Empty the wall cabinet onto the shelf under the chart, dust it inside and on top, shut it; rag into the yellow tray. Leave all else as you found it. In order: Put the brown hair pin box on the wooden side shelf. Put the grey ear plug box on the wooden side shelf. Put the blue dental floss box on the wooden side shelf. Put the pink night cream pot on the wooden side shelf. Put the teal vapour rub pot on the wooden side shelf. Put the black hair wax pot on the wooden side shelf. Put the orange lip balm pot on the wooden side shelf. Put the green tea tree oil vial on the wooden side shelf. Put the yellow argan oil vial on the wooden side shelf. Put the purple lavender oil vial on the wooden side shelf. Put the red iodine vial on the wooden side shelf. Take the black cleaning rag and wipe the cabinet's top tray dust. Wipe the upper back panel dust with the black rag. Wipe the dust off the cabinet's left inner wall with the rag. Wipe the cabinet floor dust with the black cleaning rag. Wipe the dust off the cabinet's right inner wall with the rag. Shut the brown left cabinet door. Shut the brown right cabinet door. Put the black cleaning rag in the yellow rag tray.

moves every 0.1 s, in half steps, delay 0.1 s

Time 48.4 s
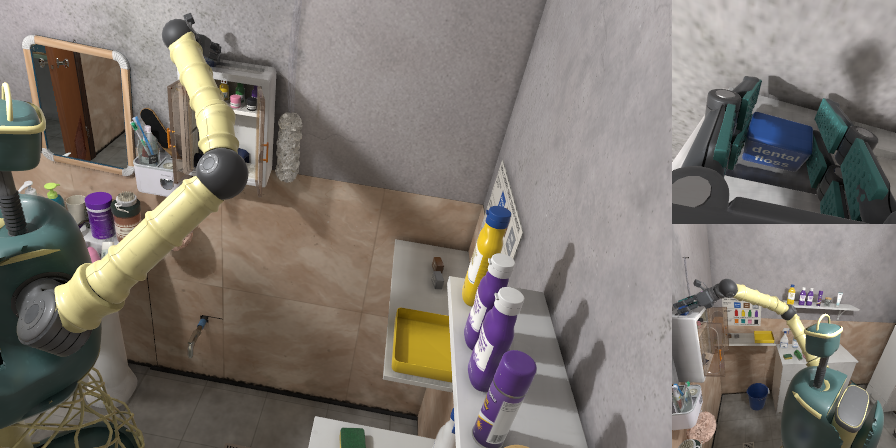C533 R410623669515543589599500484049e447645517

hold
R500488500
R498476497
R497464485
R500456471
R504458452
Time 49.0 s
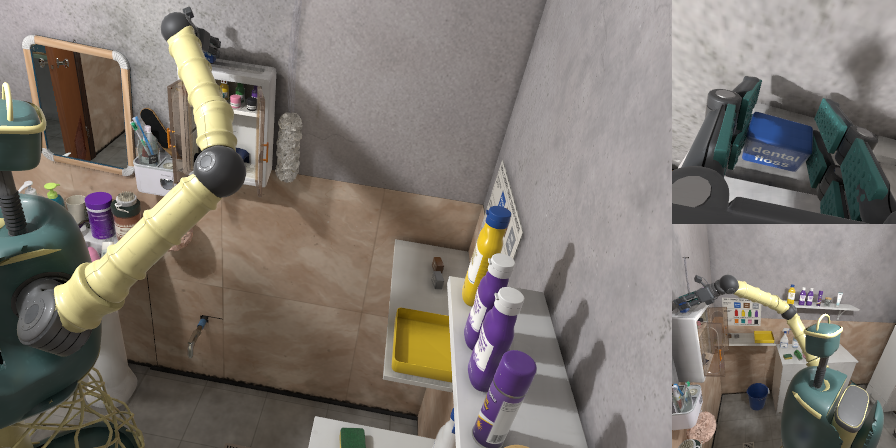C533 R409618667515543589599500484049e446643516

R507468441
R503478450
R501488468
R498496489
hold
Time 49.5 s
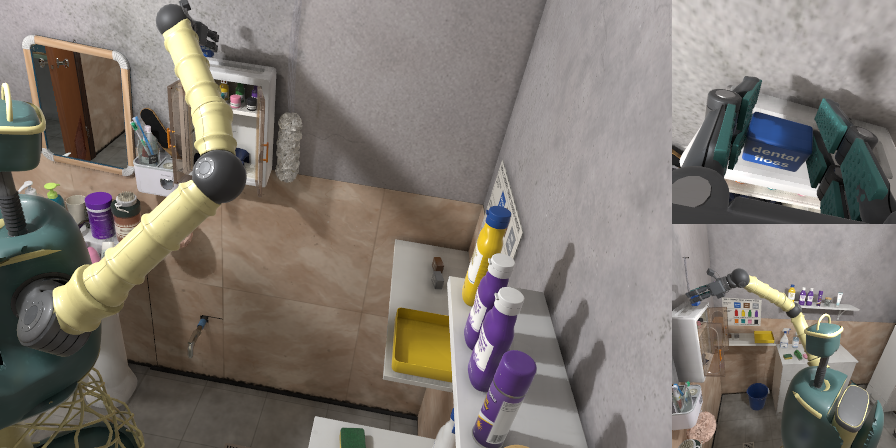C533 R410611655515542589599500484049e447641507

hold
hold
R513500494500502500500
R528500489500504500500
R554500477501508502500
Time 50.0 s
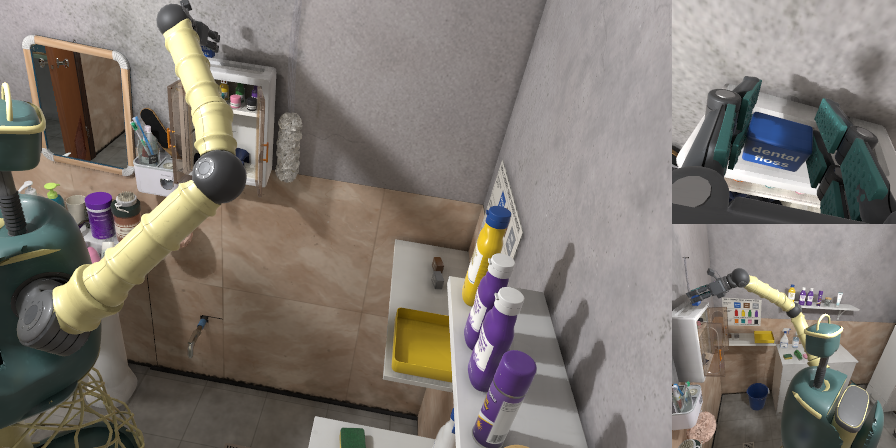C533 R412611655516543589599500483049e447641506

R573502466500510500500e527516465
R590502458500512500500
R597502458500514500500
R598500457500516500500
R597502455500516500500
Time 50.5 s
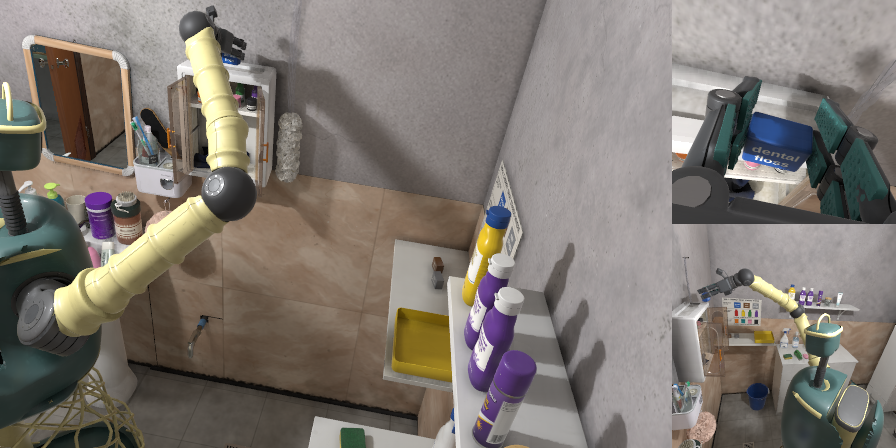C533 R435612644525542587596500473049e454645496

R599506454500516500500
R599510454499516498500
R598518457499516498500e521524460
R592528458500516500500e524528460
R591538460500518500500e523526459
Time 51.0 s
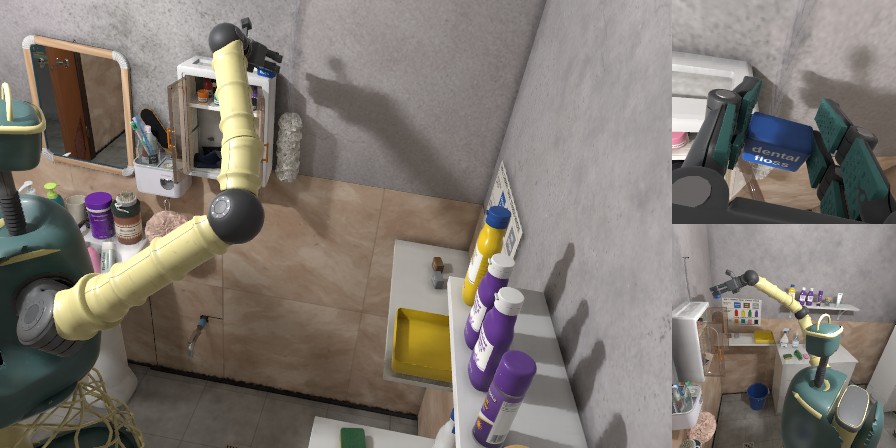C533 R462615632537542583591500459049e460650483

R590544458500518500500
R583552460500516500500
R580560462498516501500
R578568466498516501500
R573572466500514500500
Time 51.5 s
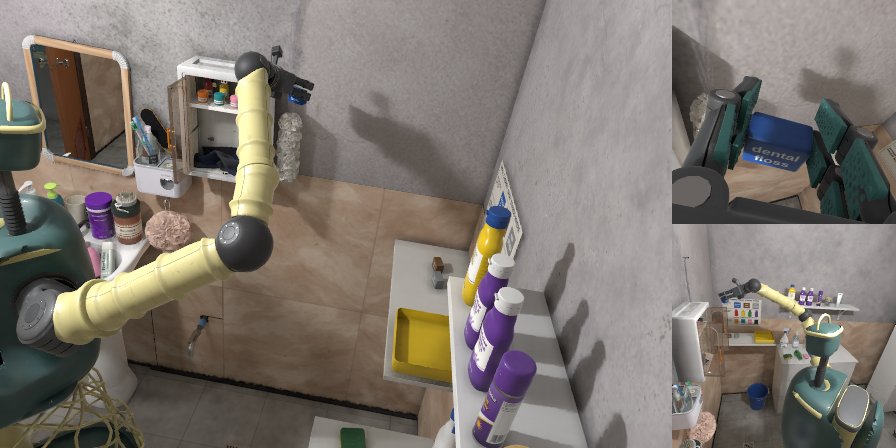C533 R486629620550542576583500445049e466658471

R571574466499514498500
R569574467500516500500
R570576468500516500500e519540471
R570574468500516500500e519542471
R571576466498516501500e516540470
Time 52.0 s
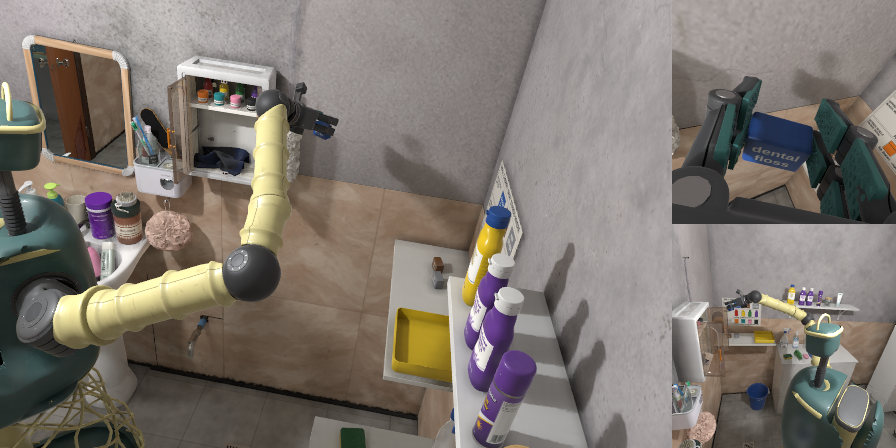C533 R506650611560542568575500434049e471668461

R569574467500514500500
R569576467500514500500
R569576467500516500500
R569574467500516500500
R570576468500514500500
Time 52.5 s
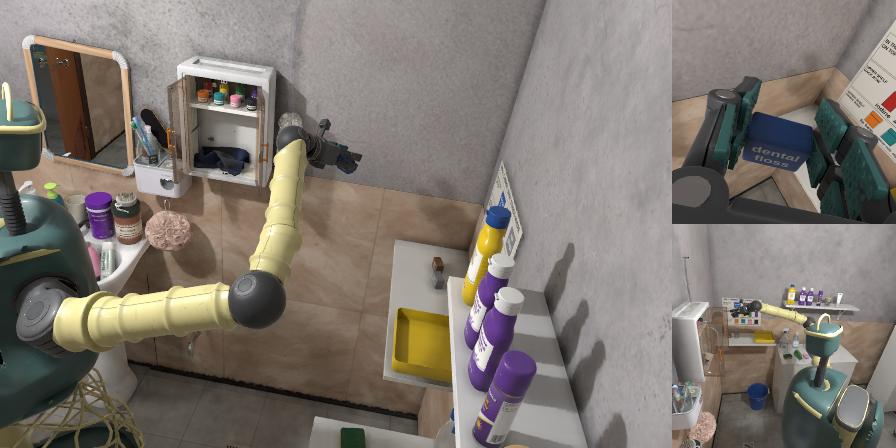C533 R525671601569542559564500424049e475679453

R569572467500514500500
R569574467497516499500
R569574467499516498500e511538488
R569576467500516500500e512542490
R569574467500514500500
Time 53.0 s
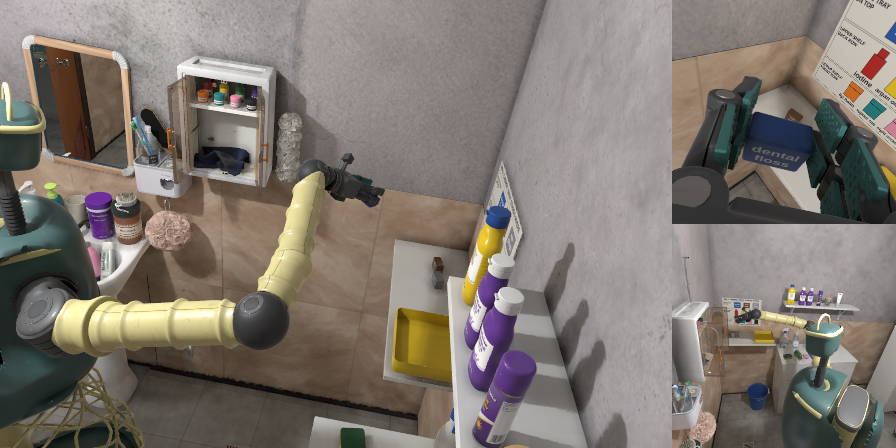C533 R545692591577542548553500415049e478689448

R569574467500514500500
R569576467500516500500
R569574467500516500500
R569574467500516500500
R569574467499516498500
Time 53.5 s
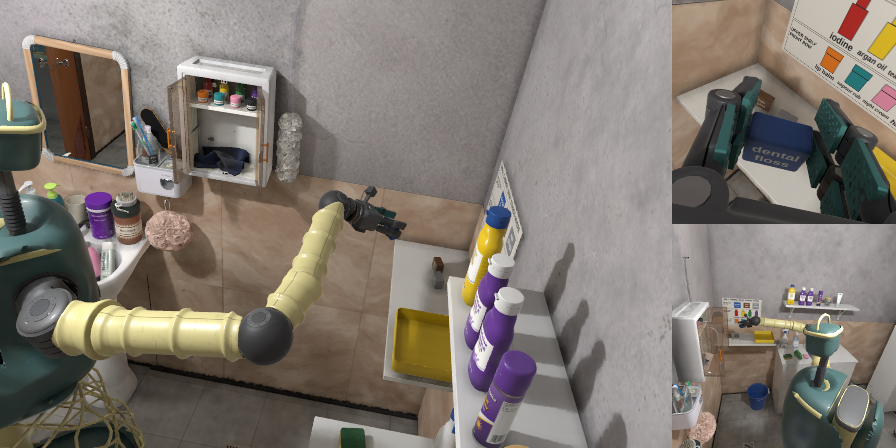C533 R565713582583543537541500409049e480698447

R567576468499514498500
R567574471502514499500e511540510
R569574474502516499500
R575576479500516500500
R574572489500514500500
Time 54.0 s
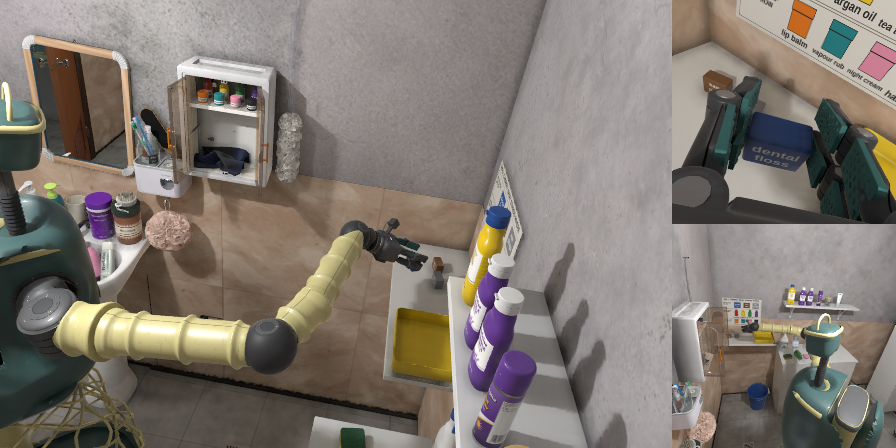C533 R584734573587542525527500404049e483707449

R577570497500514500500
R577570504499516498500
R573568509499516498500
R556562509499512498500
R537554505502506499500
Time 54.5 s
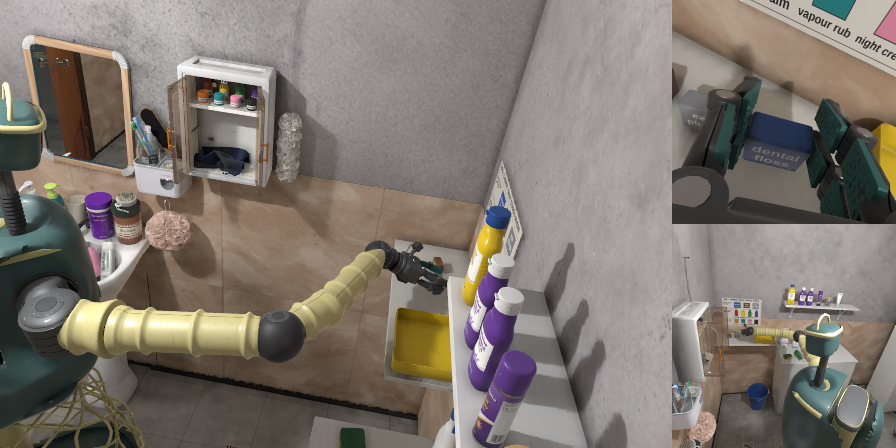C533 R606754572590543512513499401049e487716465

R516542502502502499500
R502530503
R498522504
R497514502
hold
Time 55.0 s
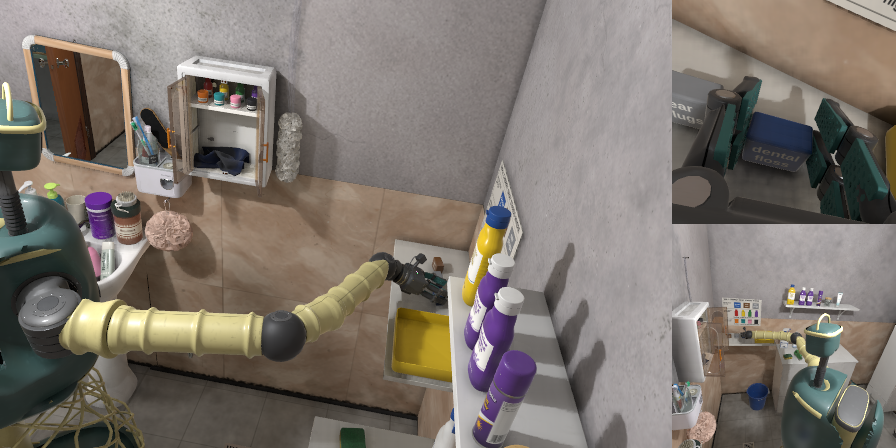C533 R609764573590542510512500401049e488721471

R498502501500500500514
R500502500500502500513
hold
R498498501
hold
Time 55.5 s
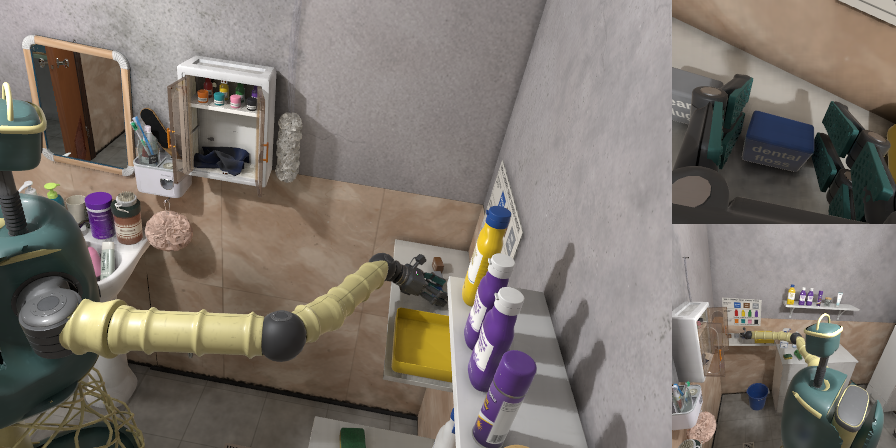C533 R609765573590542510511500401062e488722471

hold
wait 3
R498496501
hold
hold
hold
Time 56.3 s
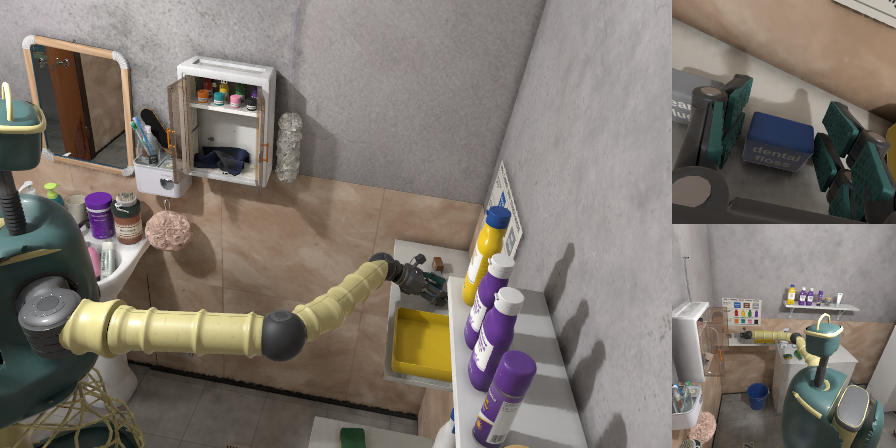C533 R609765573590542510511500401062e488721471

R486494500
R469490496500498500503e500500474
R446478495
R428468492500496500489
R423446493502492499500
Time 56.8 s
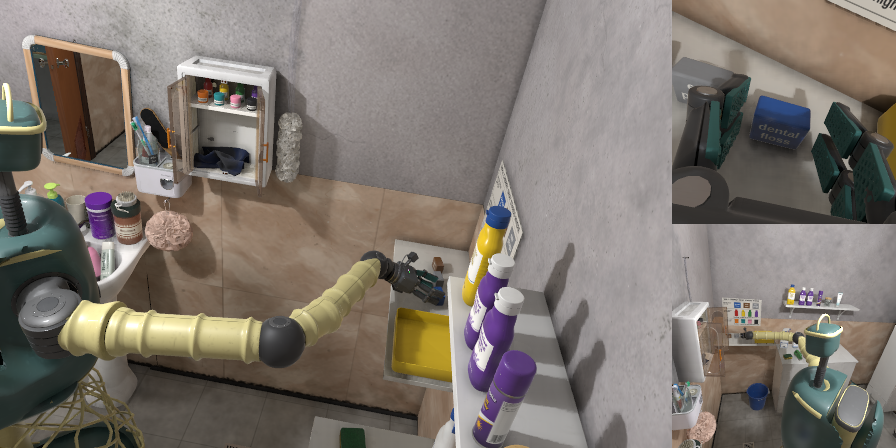C533 R601761572590542511512500401065e487721466

R423432493502486499482
R423420496502482499500
R422420501502480499496
R419424508502478499500
R413430514502478499500
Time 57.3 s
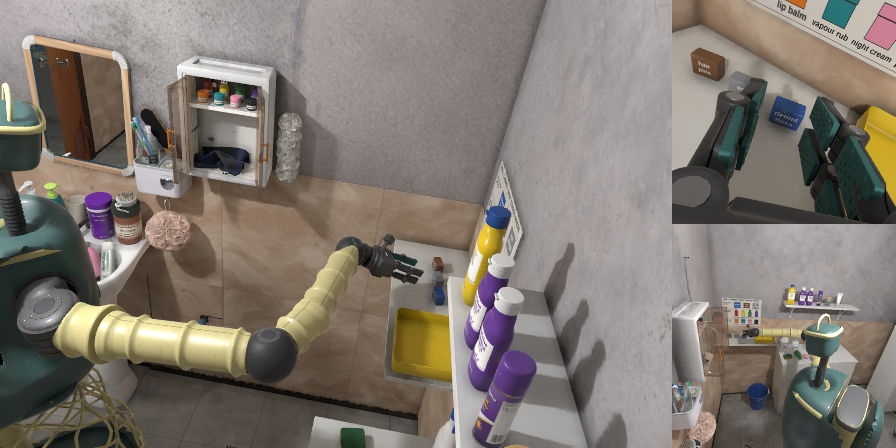C533 R579743571588540525527501404040e484712448

R408436520502478499500e486484457
R407440525502480499500
R407444530502480499500
R407444530503478498500
R406444528502478499500
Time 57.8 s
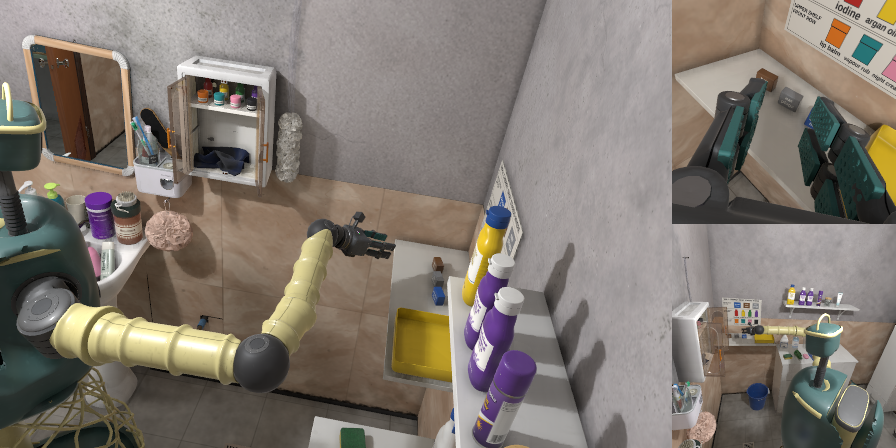C533 R555726577582538542545502411040e480707437

R405442527502478499500
R406444528502480499500
R404444529502478499500
R406444528502478499500e493484493
R406444528503480498500
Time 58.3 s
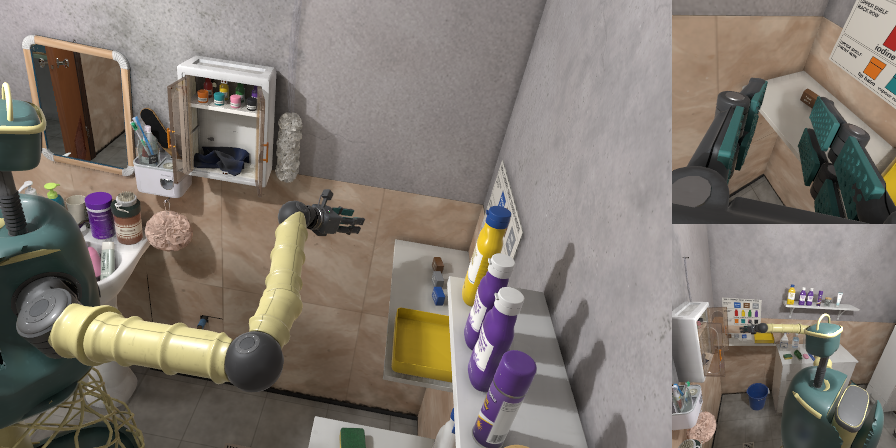C533 R529711585573536558562503421040e477701432

R406444528503480498500
R404444529502478499500
R403444528502478499500
R405442527502478499500
R408444527501478497500
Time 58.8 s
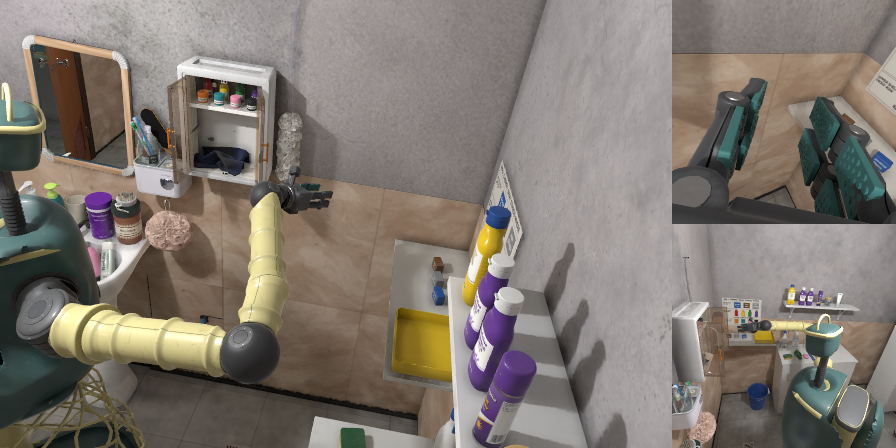C533 R503696592561533572576503435040e475694432

R406446528501478497500e496474512
R406446528503480498500e498478516
R405444527503480498500
R405444527502478499500
R405444527502478499500
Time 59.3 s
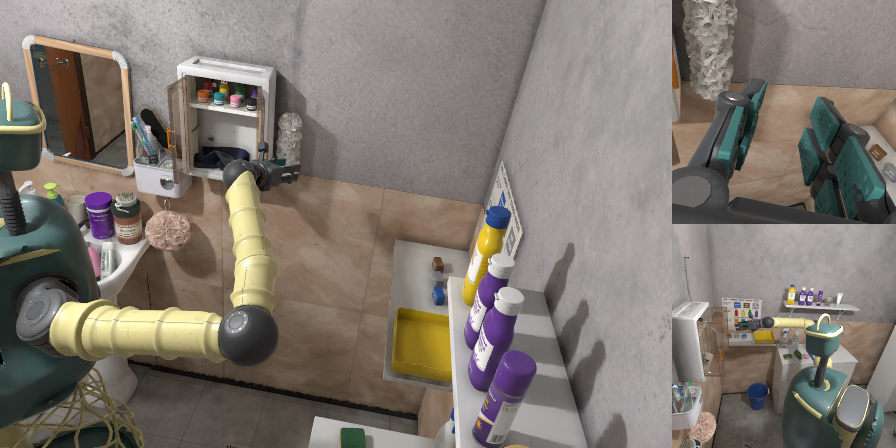C533 R478681599547530583587502450040e473686435

R406446528502478499500
R406446528502478499500
R407446525503480498500e494470528
R404444525503480498500e495468532
R407446525502478499500e493466533
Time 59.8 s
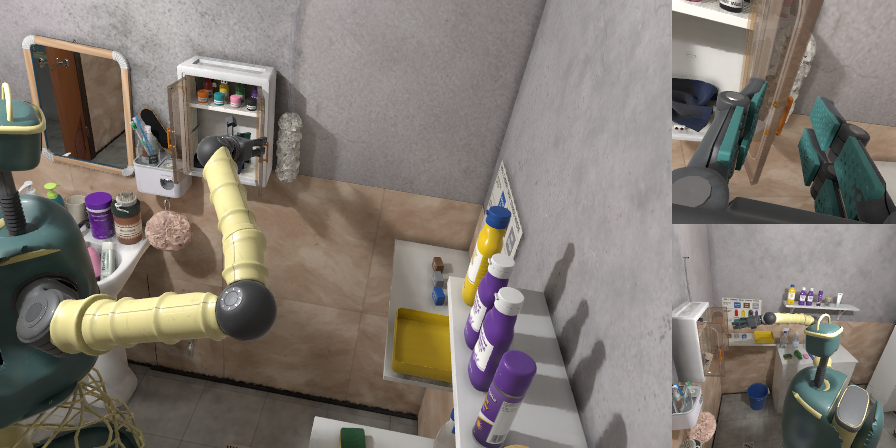C533 R452666607530528591595501468040e471676442

R409446529501478497500e491464537
R418452539502482496500
R435464554502486499500
R459478580503490501500
R480490597
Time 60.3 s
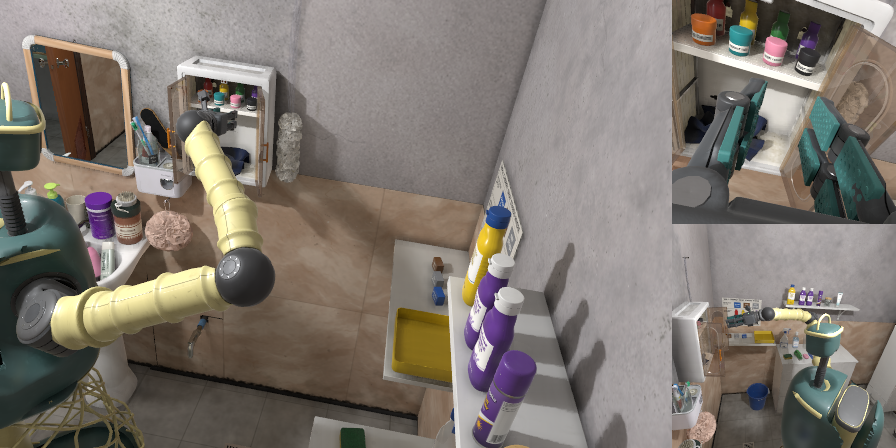C533 R430653618516526595599500484040e469666455

R494498600
R503500592
R507502565e500500562
R506502539500500500500e502504539
R505500516
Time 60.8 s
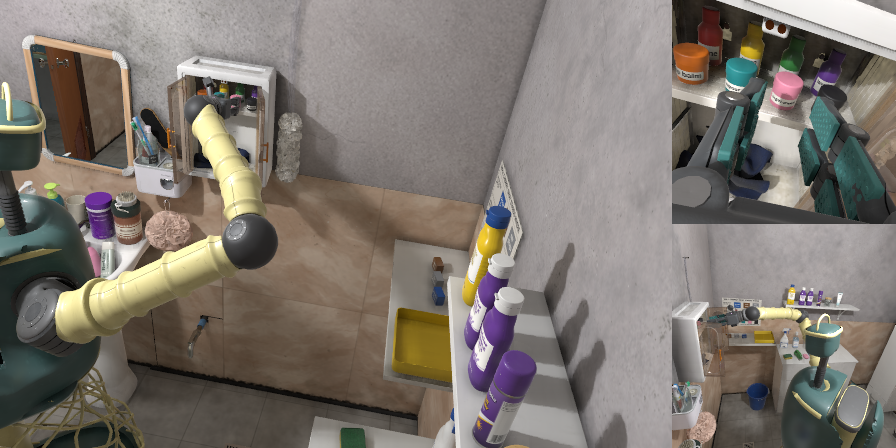C533 R430653641515526595599500485040e468661477

hold
hold
R500500500
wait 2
R500502500
hold
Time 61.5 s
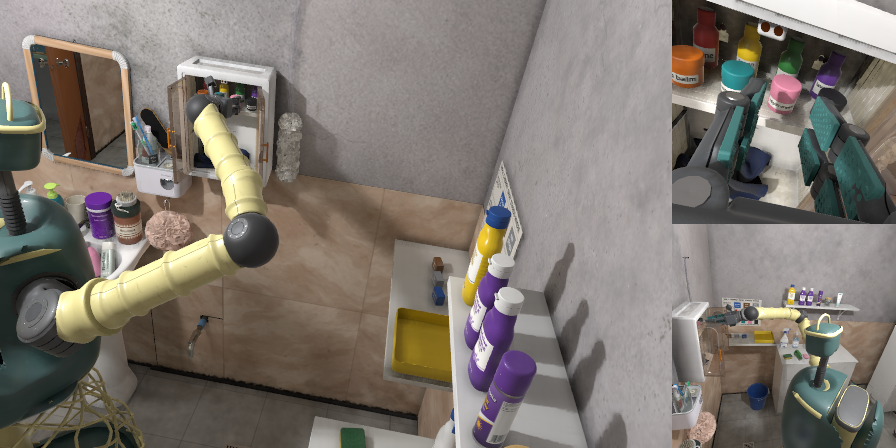C533 R430652642515526595599500485040e468662479

hold
hold
hold
R502500513
R504500528
R505502544
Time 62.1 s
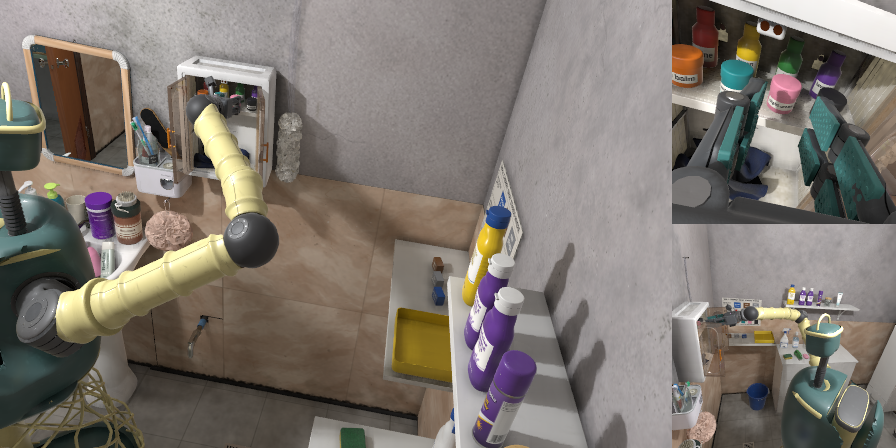C533 R431653643515526595599500485040e468662480

R505502554
R505502554
R506502549
R505502537
R504502528
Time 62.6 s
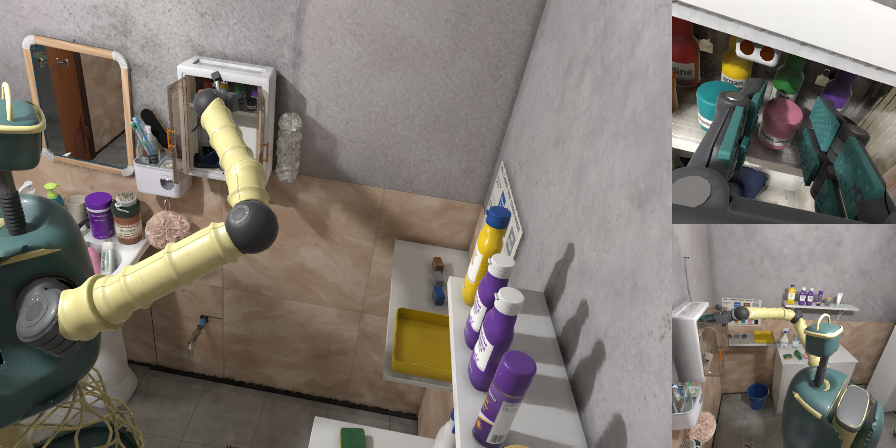C533 R433653656514526595599500485040e467661492

hold
R499500506
R500500500502500499486
R500500500
R500500500500500500500
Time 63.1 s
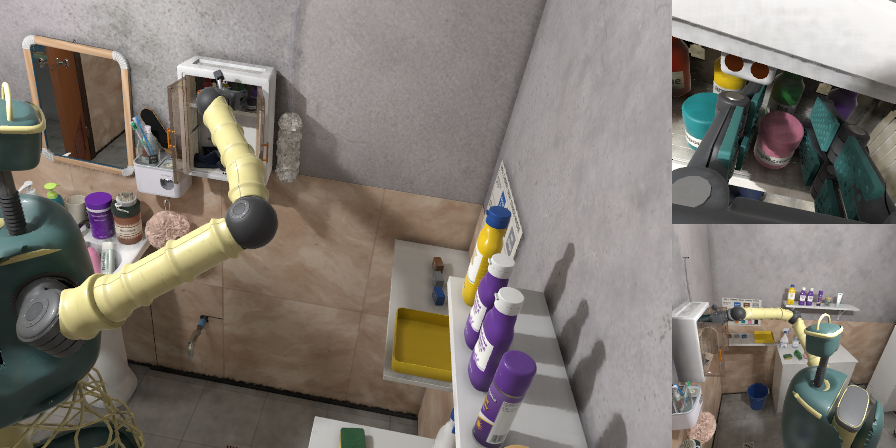C533 R433654660515526595599500485037e467661495

hold
hold
hold
R498494494
R496488486
R494488468
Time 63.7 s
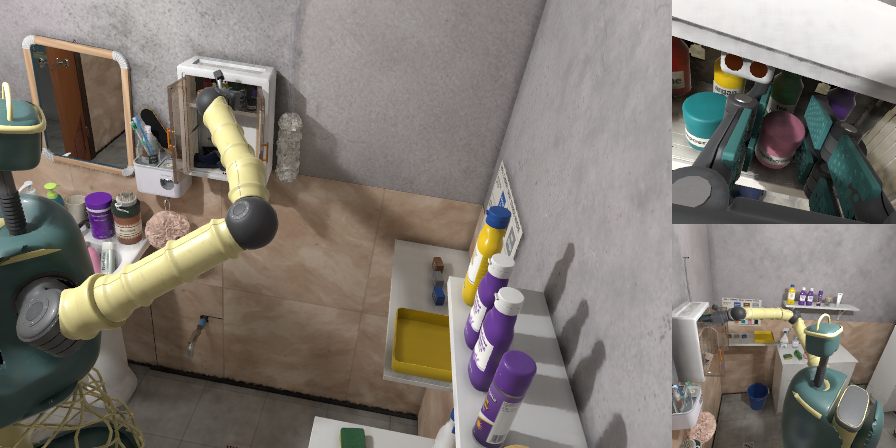C533 R433653659515526595599500485031e467661494

R491494451
R489498433
R488500424
R489500426e509510437
R490500434
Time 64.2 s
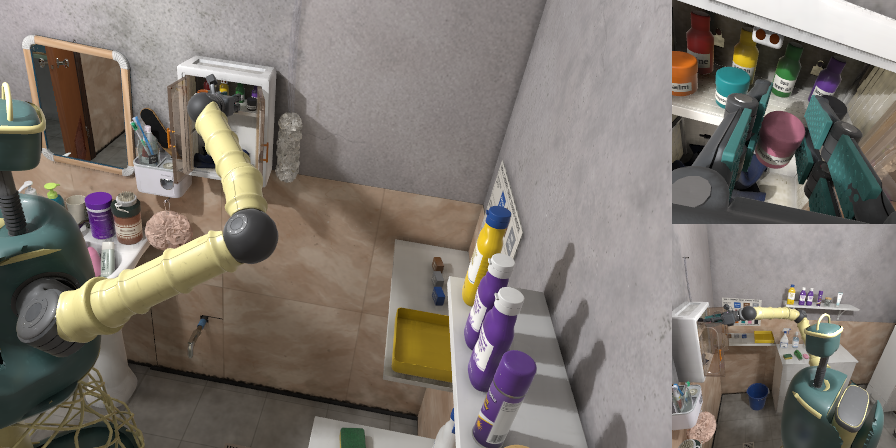C533 R431652643515525596599500485031e468661482

R494500454
R494500473
R495500489
hold
hold
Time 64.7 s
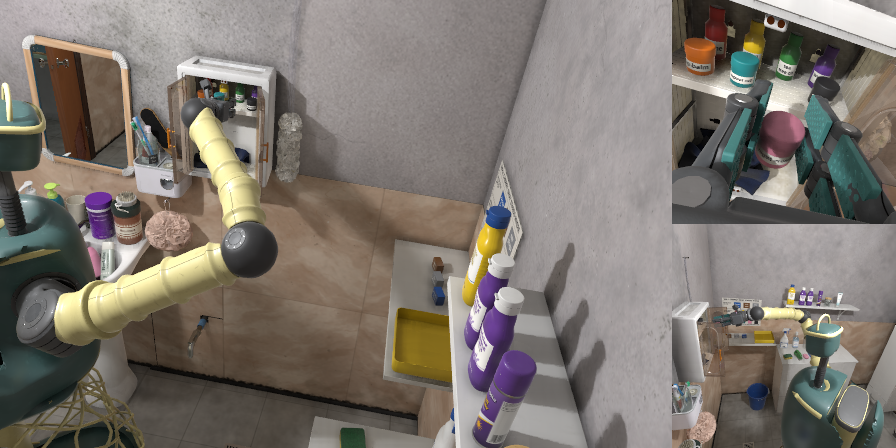C533 R429652634515526595599500485031e469662472

R498498487
R499498469
R502500441
R508504421500502500500
R522514406500506500500
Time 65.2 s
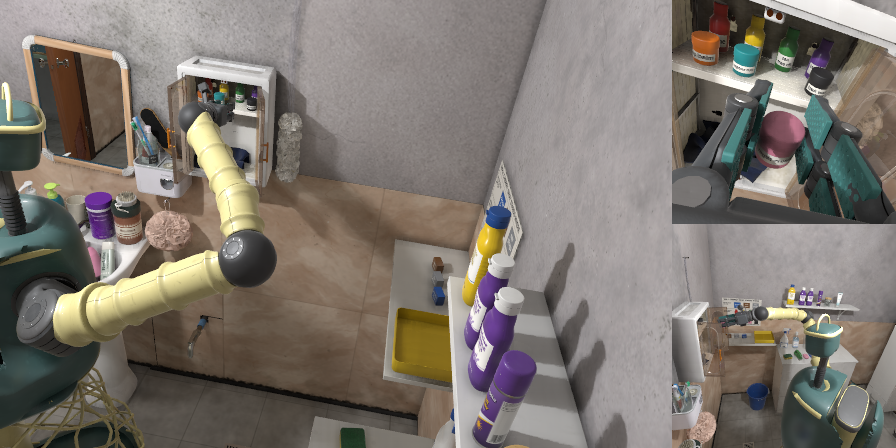C533 R430652625515526595599500484031e469663465

R538524408498508501500e505536409
R559536430498512501500e507544423
R580546455498516501500e508544442
R589554480498520501500
R596556497499522498500
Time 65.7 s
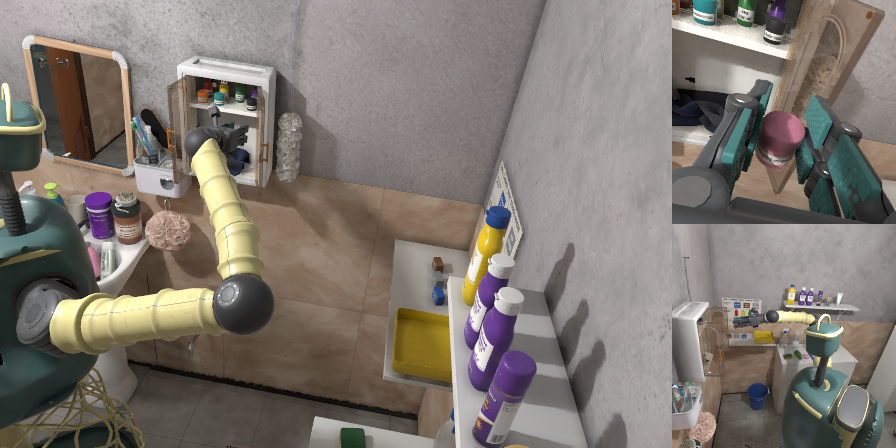C533 R445661605525526593597500474031e470673443

R595554507499522498500
R593554511500522500500
R594556512500522500500
R594554512500520500500e519534514
R594554512500520500500
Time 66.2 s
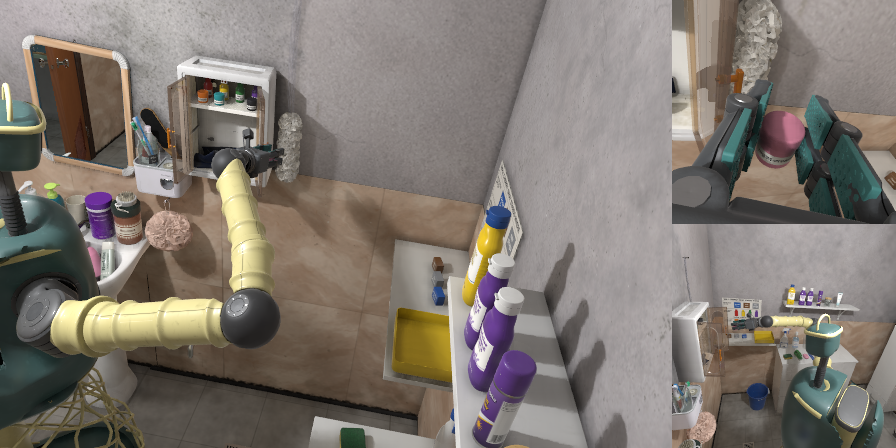C533 R471677607543526586589500455031e473681442

R594554512500522500500
R594556512500522500500
R593554513502520499500
R594554512502522499500
R594556512500522500500
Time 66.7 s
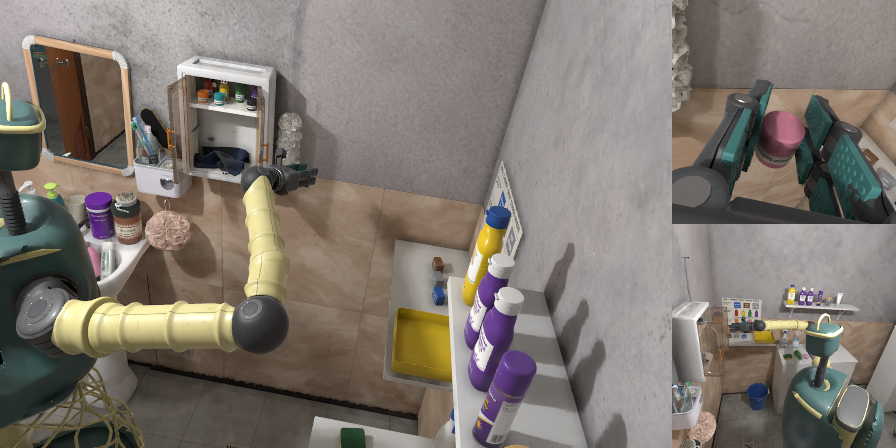C533 R497692609559526577579500439031e478689446

R591554512500520500500e515532531
R591554512500520500500e516534532
R594556512499522498500
R594554512501522497500
R593554513502522499500
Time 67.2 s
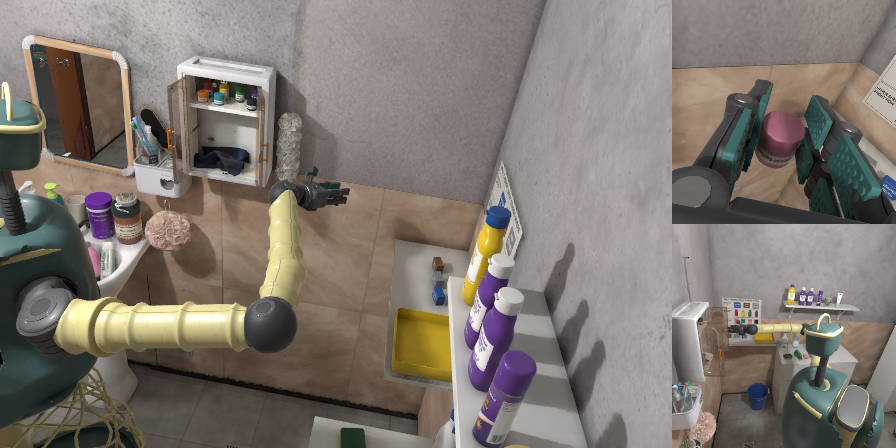C533 R524707612572526564566500425031e482697454

R593554511500522500500
R593554511500520500500
R594556512500520500500
R593554513502520499500
R593554513502522499500e508536557
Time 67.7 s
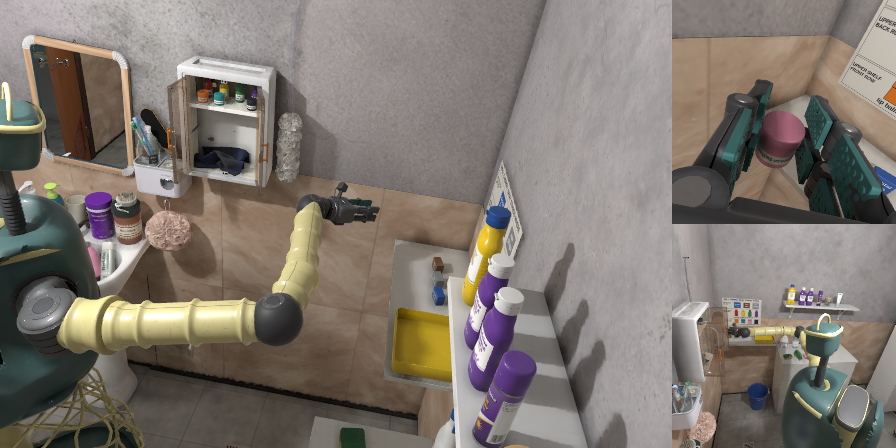C533 R550722615583526549551500414031e485704466

R590554513500522500500
R591556512499522498500
R589556511499520498500
R589560511500520500500
R587562512502520499500
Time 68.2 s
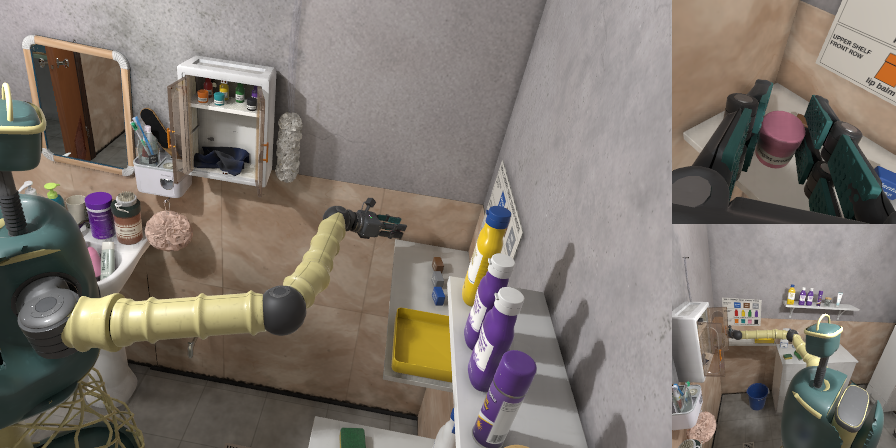C533 R576738617591526532533500406031e487713483

R583564513502520499500
R579566511500520500500
R574568511499520498500
R557564510499516498500
R536556507502510499500
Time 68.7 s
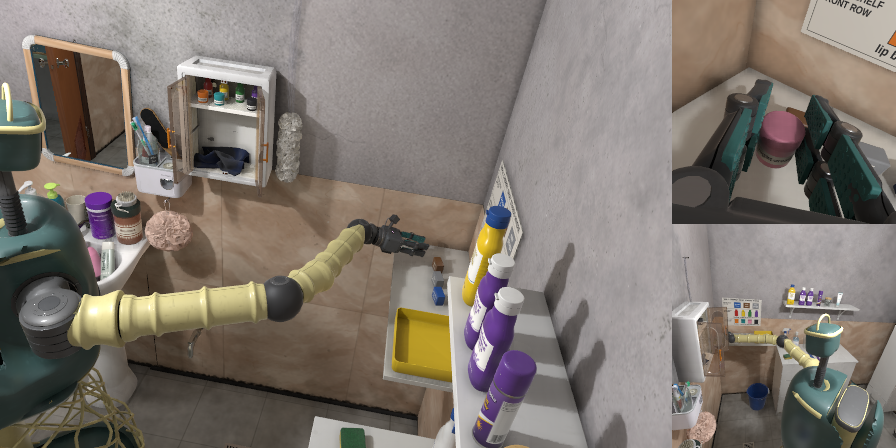C533 R598756619595526514515499401032e485724505

R517544501502506499500
R503534501500502500500
R498522501
R498512504
R497506502
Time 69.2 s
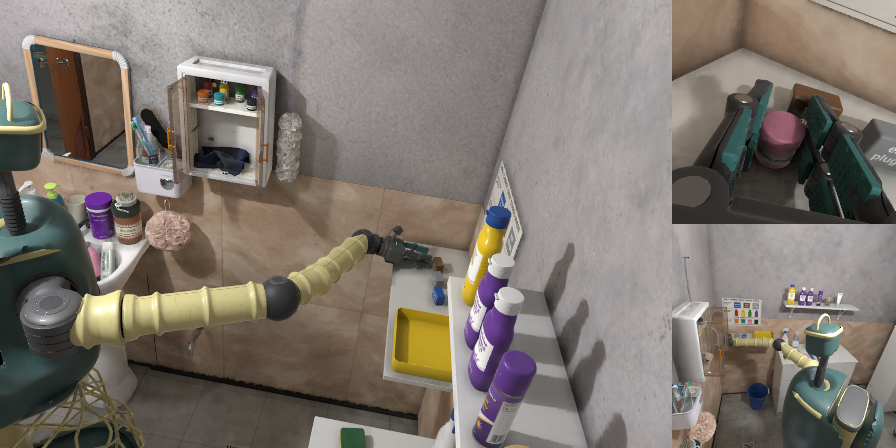C533 R602766619596526511511500401031e483731513

R497504502500500500515
R498504501500500500513
hold
hold
hold
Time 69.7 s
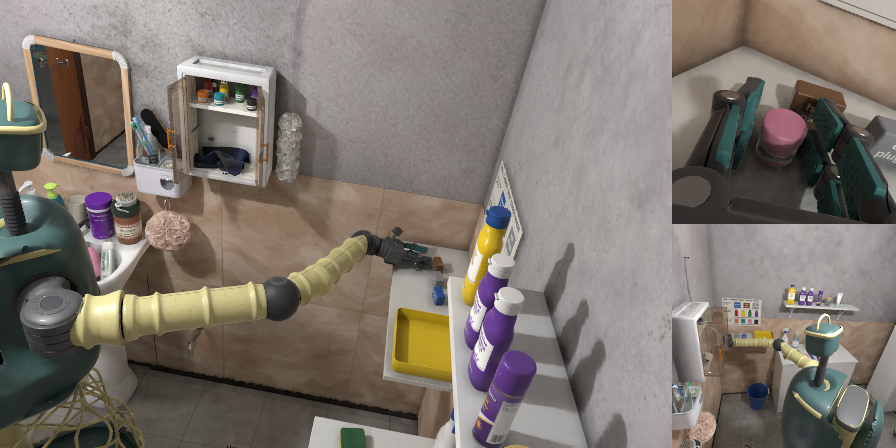C533 R602767620596526511511500401045e482732514

hold
hold
R487496499
R470490498
R448478494500498500500e513486453
R430466491500496500503
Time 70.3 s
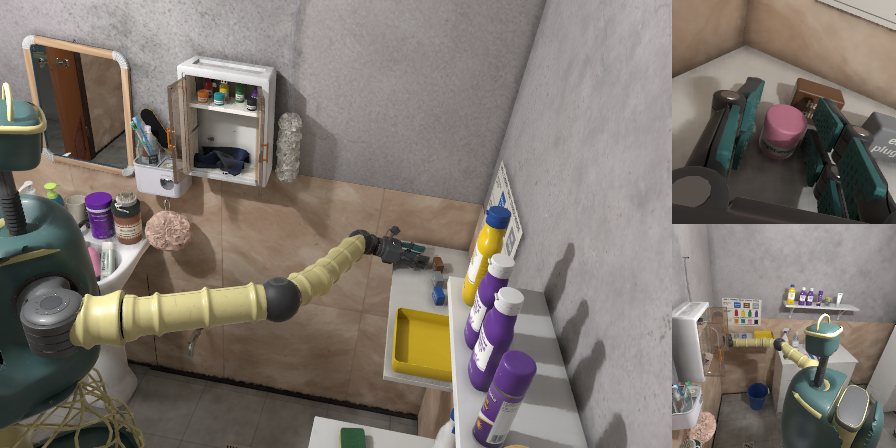C533 R598767620596526511511500401045e483731511

R424446490500492500503
R422428491500486500494
R422418491500482500500
R422420491500480500494
R418424492500480500500
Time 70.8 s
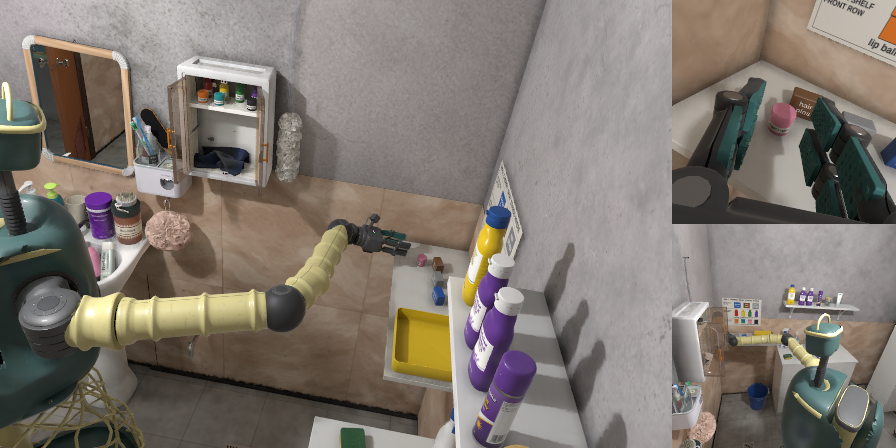C533 R578751617594525521521500402041e487721492

R414430492501480502500
R408434491498480501500
R407440489498480501500
R405442490500480500500e496478443
R405442490500480500500
